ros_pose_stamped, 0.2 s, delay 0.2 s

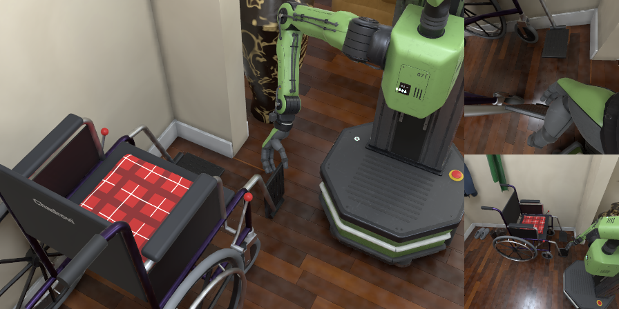R 228 -358 321, 61 55 -57, 2 -73 -68, 74, tips 15 2 124, 21 91 125, 5 91 125, -13 91 122. Camera 1314 212 1887, -52 -36 -77, -50 86 -6
pose: {position: {x: 0.2283, y: -0.3581, z: 0.3211}, orientation: {x: -0.880, y: 0.108, z: -0.301, w: 0.351}}
gripper: {position: 0.0744}
thumb: {thumb_x: 0.0150, thumb_y: 0.0019, thumb_z: 0.1242}
index: {index_x: 0.0209, index_y: 0.0913, index_z: 0.1253}
middle: {middle_x: 0.0045, middle_y: 0.0914, middle_z: 0.1250}
ring: {ring_x: -0.0127, ring_y: 0.0912, ring_z: 0.1221}

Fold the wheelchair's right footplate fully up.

pose: {position: {x: 0.2288, y: -0.3581, z: 0.3592}, orientation: {x: -0.880, y: 0.108, z: -0.302, w: 0.351}}
thumb: {thumb_x: 0.0151, thumb_y: 0.0012, thumb_z: 0.1241}
index: {index_x: 0.0208, index_y: 0.0912, index_z: 0.1253}
middle: {middle_x: 0.0045, middle_y: 0.0916, middle_z: 0.1250}
ring: {ring_x: -0.0127, ring_y: 0.0906, ring_z: 0.1221}
